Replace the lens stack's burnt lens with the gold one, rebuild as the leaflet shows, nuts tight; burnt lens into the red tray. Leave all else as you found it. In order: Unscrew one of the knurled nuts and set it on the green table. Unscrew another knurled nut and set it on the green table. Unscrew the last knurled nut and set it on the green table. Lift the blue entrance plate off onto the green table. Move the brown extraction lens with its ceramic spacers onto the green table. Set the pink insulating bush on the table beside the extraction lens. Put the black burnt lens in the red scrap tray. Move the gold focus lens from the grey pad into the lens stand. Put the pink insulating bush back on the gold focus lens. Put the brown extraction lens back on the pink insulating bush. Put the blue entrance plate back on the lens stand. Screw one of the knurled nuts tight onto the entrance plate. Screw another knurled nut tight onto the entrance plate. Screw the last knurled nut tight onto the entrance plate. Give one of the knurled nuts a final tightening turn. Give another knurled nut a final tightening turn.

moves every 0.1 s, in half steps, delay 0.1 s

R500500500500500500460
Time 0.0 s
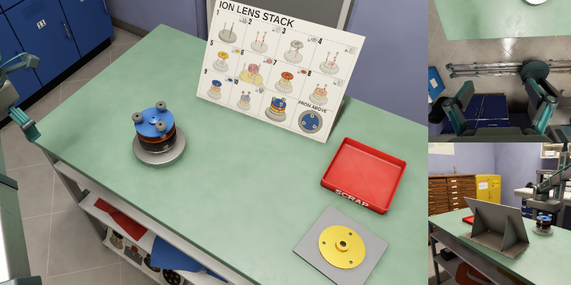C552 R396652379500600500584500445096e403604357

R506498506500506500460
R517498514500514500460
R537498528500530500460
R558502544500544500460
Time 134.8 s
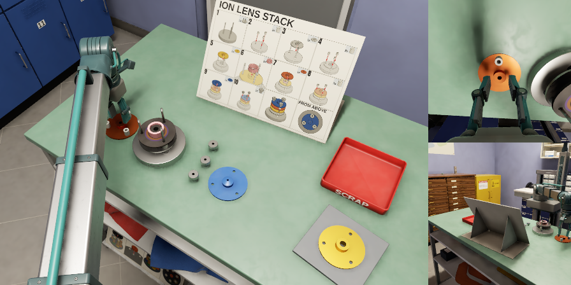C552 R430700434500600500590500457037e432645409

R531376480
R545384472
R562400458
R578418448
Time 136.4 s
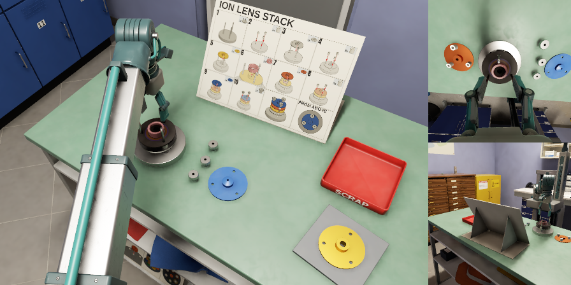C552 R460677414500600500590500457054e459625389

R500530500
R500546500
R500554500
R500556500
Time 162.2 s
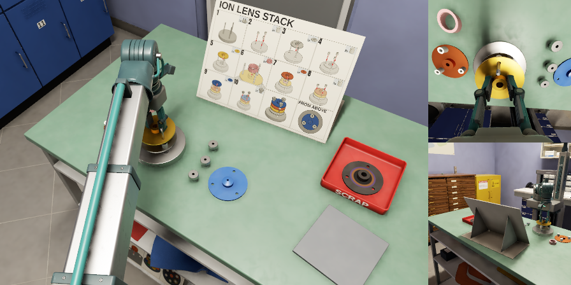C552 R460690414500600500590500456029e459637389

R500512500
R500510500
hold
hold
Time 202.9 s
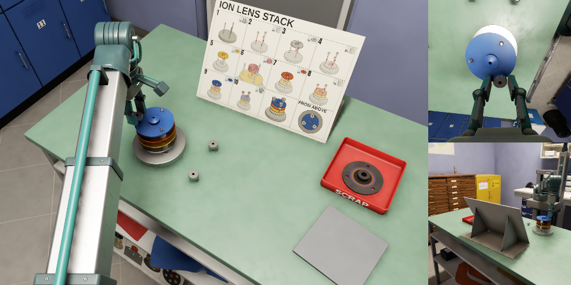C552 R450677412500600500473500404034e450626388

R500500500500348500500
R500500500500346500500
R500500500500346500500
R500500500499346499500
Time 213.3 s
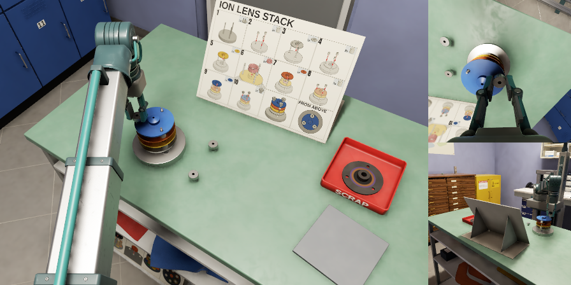C552 R450678412500600500402500522024e450626388

R500500500500546500500
R500500500500592500496
R500500500500628500500
R500500500500644500500
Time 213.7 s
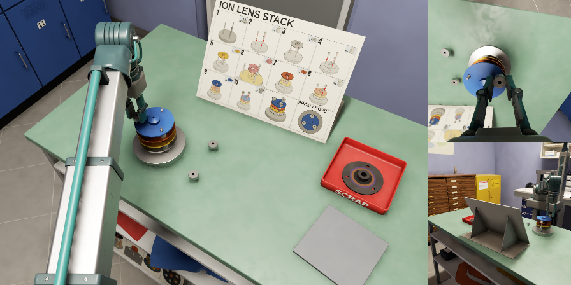C552 R450678412500600500412500548024e450626388

R500500500500650500500
R500500500500652500500
R500500500500652500500
R500500500500652500500
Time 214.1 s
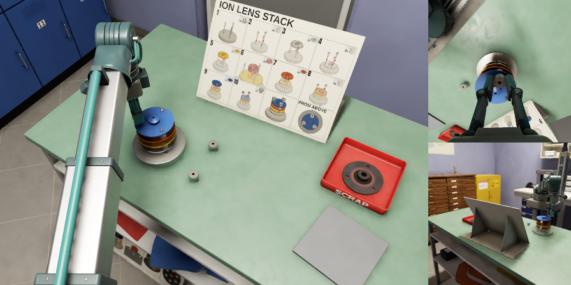C552 R450678412500600500475500597024e450626388

R500500500500654500500
R500500500500654500500
R500500500500654500500
R500500500500652500500
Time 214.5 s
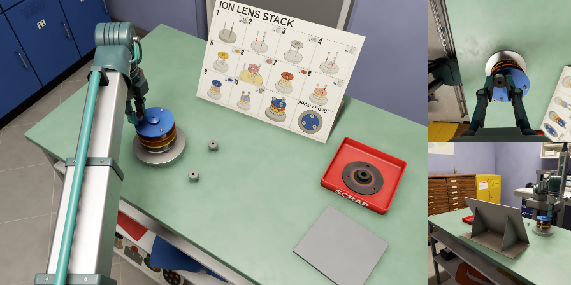C552 R450678412500600500555500583024e450626387

R500500500500652500500
R500500500500652500500
R500500500500652500500
R500500500500654500500
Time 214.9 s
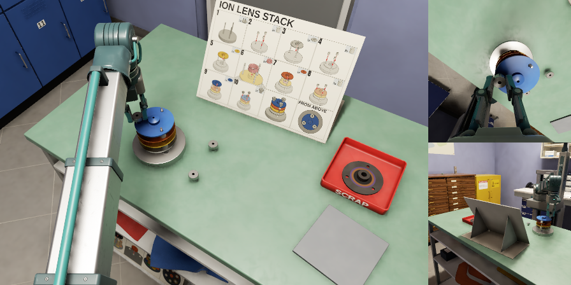C552 R450678412500600500599500515024e450626387

R500500500500654500500
R500500500500654500500
R500500500500652500500
R500500500500652500500
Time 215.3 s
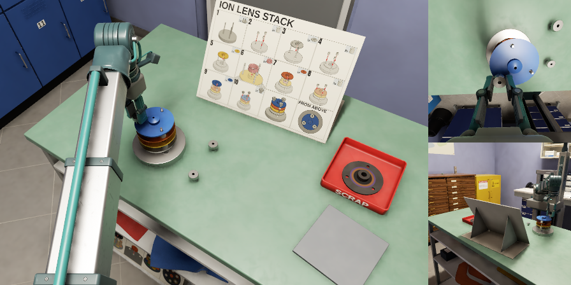C552 R450678412500600500577500436024e450626387

R500500500500652500500
R500500500500652500500
R500500500500654500500
R500500500500654500500
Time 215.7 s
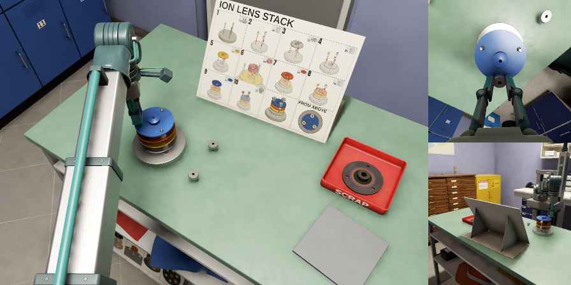C552 R450678412500600500505500400024e449626388

R500500500500654500500
R500500500500652500500
R500500500500652500500
R500500500500644500500
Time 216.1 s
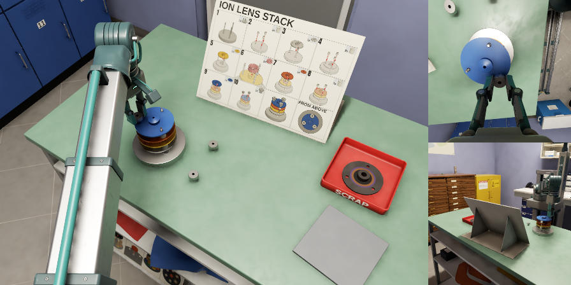C552 R450678412500600500429500430024e450626388

R500500500500606500500
R500500500500562500500
hold
hold
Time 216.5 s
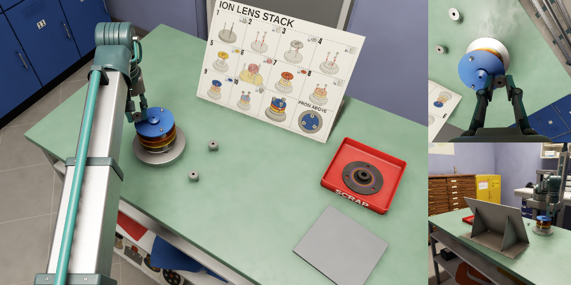C552 R450678412500600500402500478024e450626388

hold
hold
R500500500500500500510
hold
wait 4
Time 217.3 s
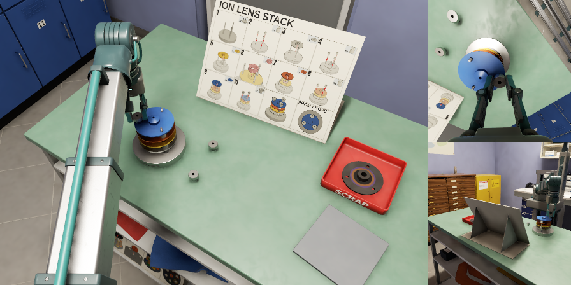C552 R450678412500600500402500480024e450626388

hold
hold
R500500500500474500500
R500500500500430500500
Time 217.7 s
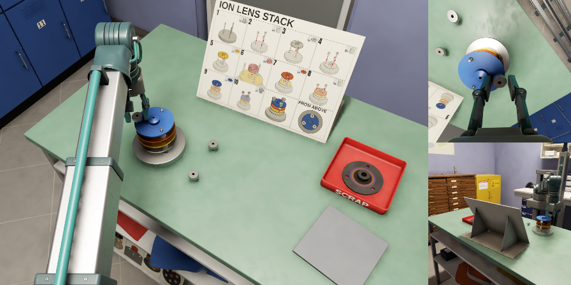C552 R450678412500600500402500480034e450626388

R500500500500388500500
R500500500500362500500
R500500500500352500500
R500500500500350500500
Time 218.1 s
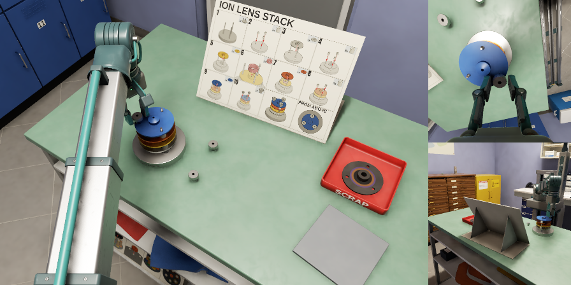C552 R450678412500600500429500429034e450626388

R500500500500348500500
R500500500500348500500
R500500500500348500500
R500500500500348500500
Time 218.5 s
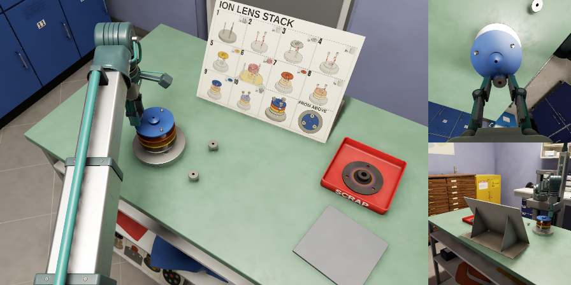C552 R450678412500600500504500400034e450626388

R500500500500348500500
R500500500500346500500
R500500500500346500500
R500500500500346500500
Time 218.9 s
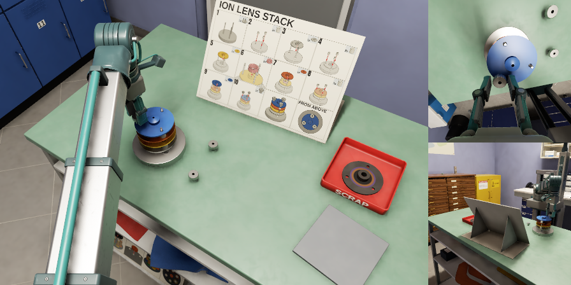C552 R450678412500600500577500436034e450626388

R500500500500348500500
R500500500500348500500
R500500500500348500500
R500500500500348500500
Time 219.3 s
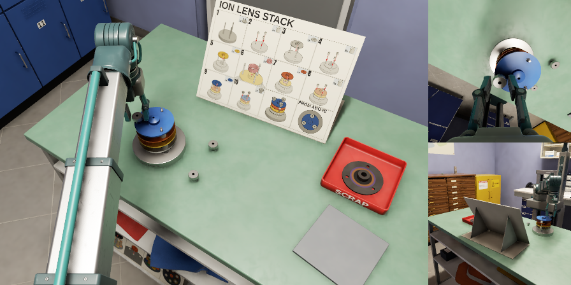C552 R450678412500600500599500515034e450626387

R500500500500348500500
R500500500499348499500
R500500500499348499500
R500500500500346500500
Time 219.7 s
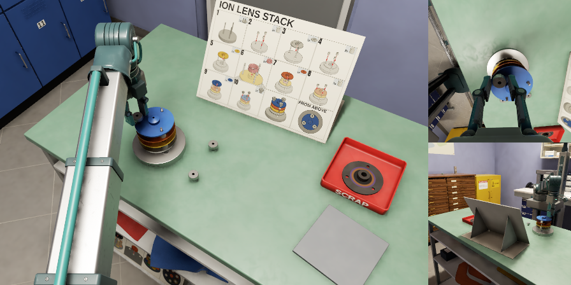C552 R450678412500600500555500583034e450626388

R500500500500346500500
R500500500500346500500
R500500500500348500500
R500500500500348500500
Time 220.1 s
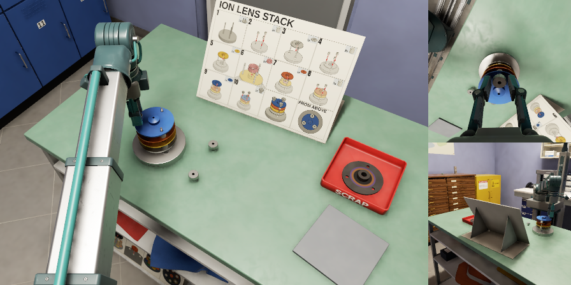C552 R450678412500600500475500597034e450626388

R500500500500348500500
R500500500500348500500
R500500500500372500500
R500500500500416500500
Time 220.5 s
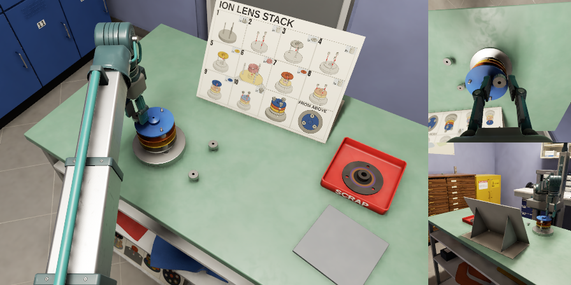C552 R450678412500600500412500547034e450626388

hold
hold
R500500500500496500487
hold
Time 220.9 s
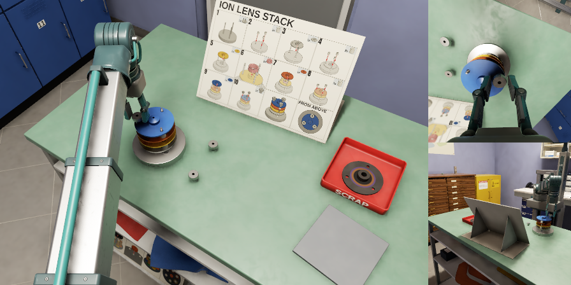C552 R450678412500600500402500522034e450626388

hold
hold
hold
hold
R500500500500526500495
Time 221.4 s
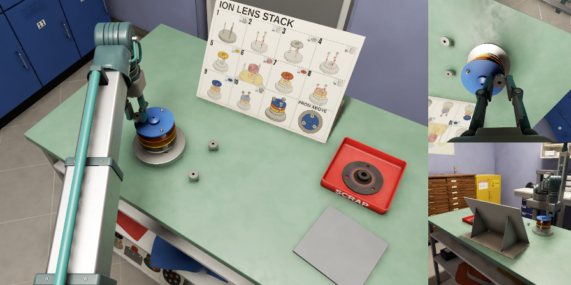C552 R450678412500600500402500522026e450626388

R500500500500570500500
R500500500500612500500
R500500500500638500500
R500500500500648500500
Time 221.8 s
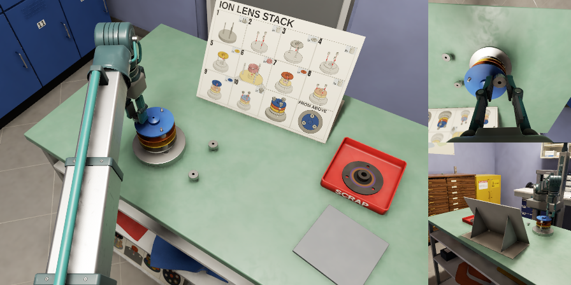C552 R450678412500600500417500556025e450626388

R500500500500652500500
R500500500500652500500
R500500500500652500500
R500500500500652500500
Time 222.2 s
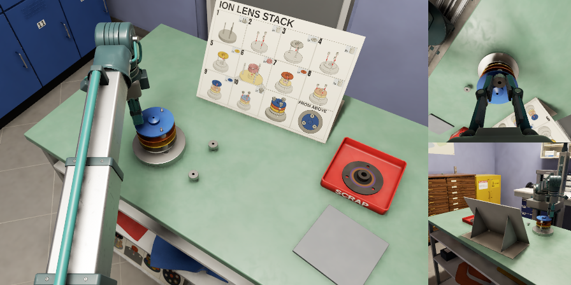C552 R450678412500600500485500599025e450626388

R500500500500654500500
R500500500500654500500
R500500500500654500500
R500500500500652500500
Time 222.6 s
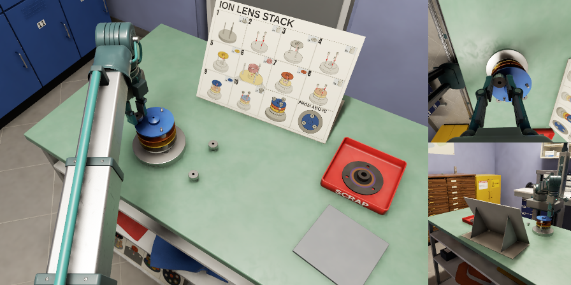C552 R450678412500600500564500577025e450626388

R500500500500652500500
R500500500500652500500
R500500500500652500500
R500500500500652500500
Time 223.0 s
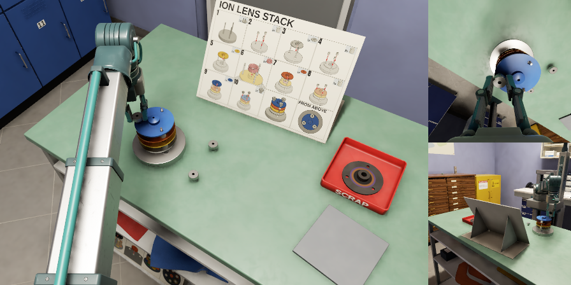C552 R450678412500600500600500504025e450626388

R500500500500654500500
R500500500500654500500
R500500500500654500500
R500500500500652500500
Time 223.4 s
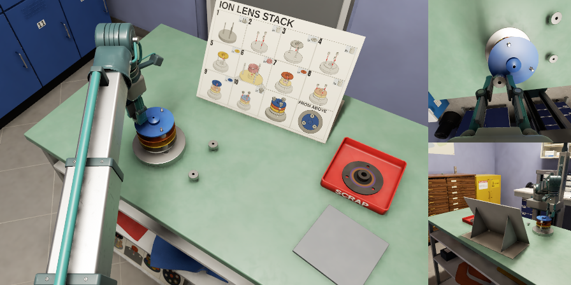C552 R450678412500600500570500429025e450626387

R500500500500652500500
R500500500500652500500
R500500500500654500500
R500500500500654500500
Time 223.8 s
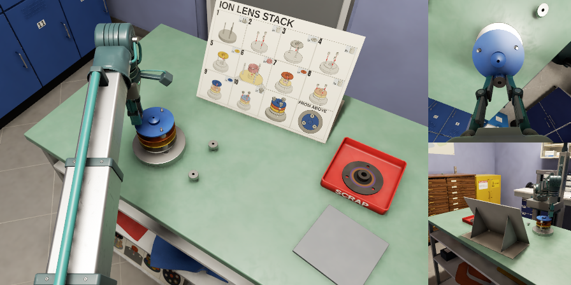C552 R450678412500600500494500400025e450626387

R500500500500654500500
R500500500499652501500
R500500500499652501500
R500500500500628500500
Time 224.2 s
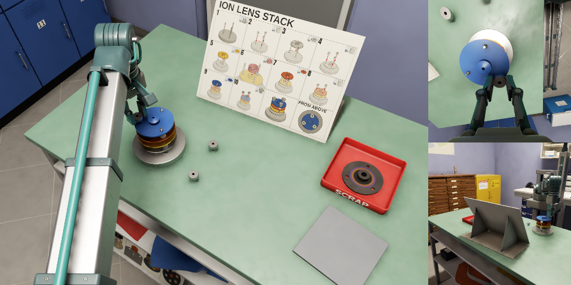C552 R450678412500600500422500438025e450626388

R500500500500584500500
hold
hold
hold
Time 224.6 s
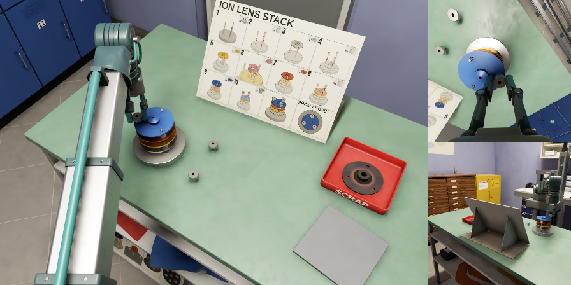C552 R450678412500600500402500479025e450626388

hold
R500500500500500500511
hold
hold
hold
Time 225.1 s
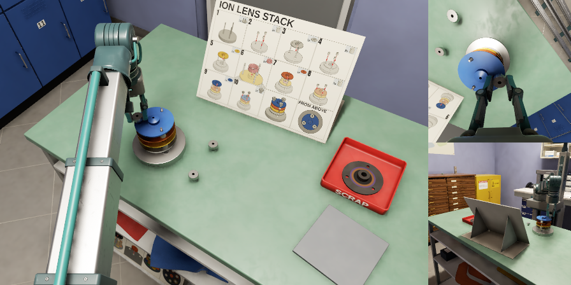C552 R450678412500600500402500480028e450626388

hold
hold
R500482500500496500500
R503462500500486500500
R517440500500458500500
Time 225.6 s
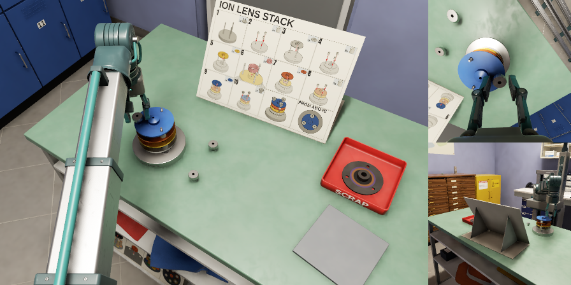C552 R450678412500600500402500480037e450626388

R535432499500428500500
R561436499500404500500
R581450496500390500500
R595468496500384500500
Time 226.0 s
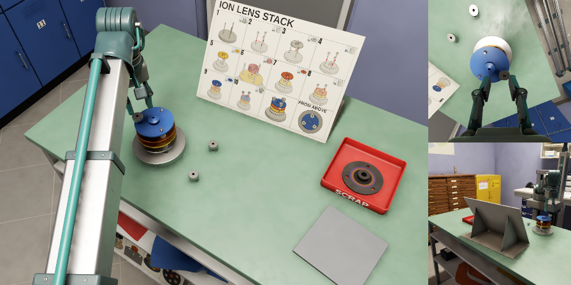C552 R454668412500600500413500450037e454618388

R603484496500382500500
R603502496500382500500
R603516496500382500500
R602532498499382499500
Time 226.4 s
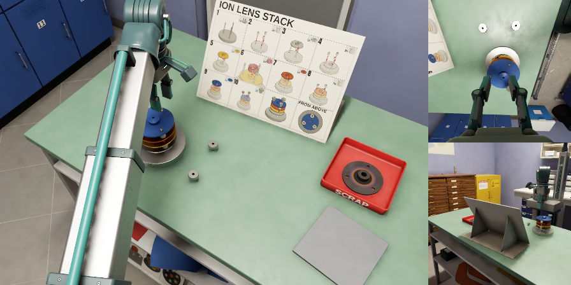C552 R470664411500600500460500408037e467614387

R598542496499382499500
R591556497500380500500
R582566497500380500500
R571578497501380499500
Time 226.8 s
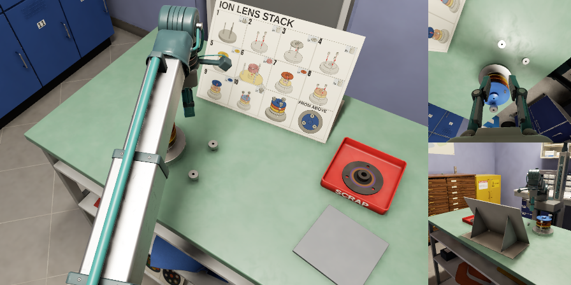C552 R486670411500600500523500403037e481619387

R558586499501382499500
R542592497501386499500
R530590499500394500500
R516578499500414500500
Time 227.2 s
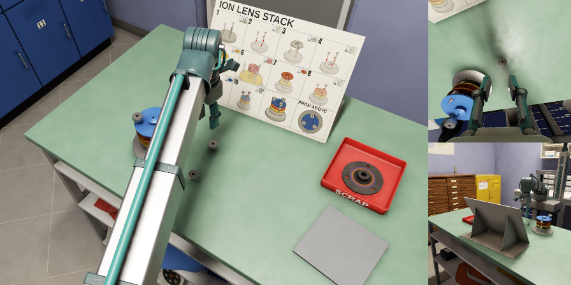C552 R496683411500600500577500437037e490631387

R508560500500438500500
R504538499500464500500
hold
hold
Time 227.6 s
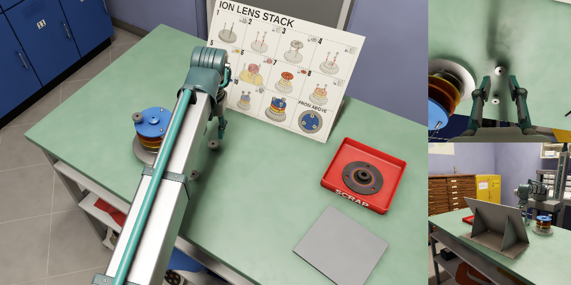C552 R498694410500600500596500472037e492640387

R500502500
hold
hold
R500516500
R499532501
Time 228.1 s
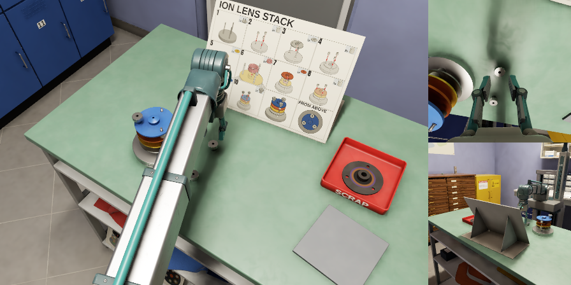C552 R498695410500600500597500475037e492641386

R500550500
R500556500
R500550500
R500538500
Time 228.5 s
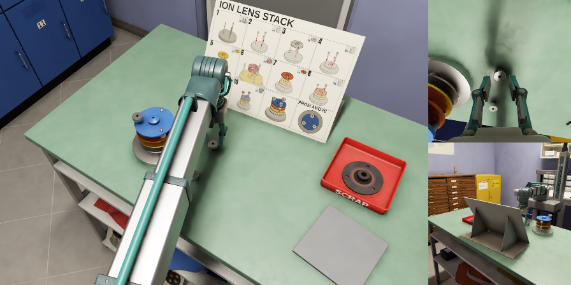C552 R498701411500600500597500474037e492646387

R500524500
hold
hold
R500500500500500500464
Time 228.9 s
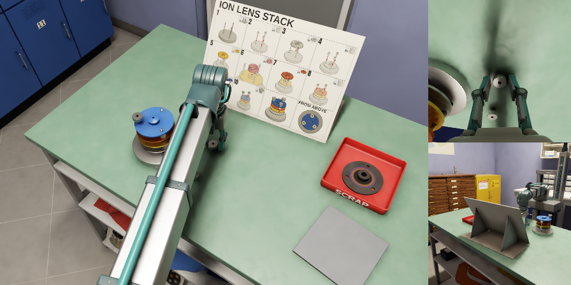C552 R498706410500600500597500474037e492651386

hold
hold
hold
hold
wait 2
